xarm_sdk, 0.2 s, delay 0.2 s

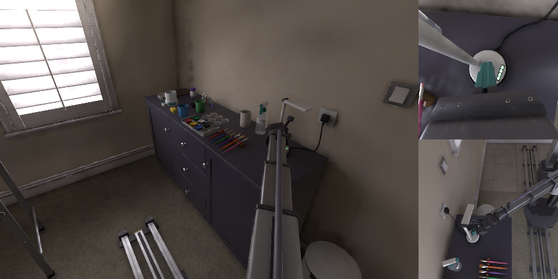R 565 -710 81, 25 -69 -67, -94 -35 0, 0. Camera 29 119 639, 71 -49 -51, -57 -82 0
arm.set_servo_cartesian([565.1, -710.4, 81.0, 179.9, -47.5, -69.7])
arm.set_gripper_position(0)

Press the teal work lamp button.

arm.set_servo_cartesian([568.1, -726.5, 77.8, 180.3, -46.2, -70.0])
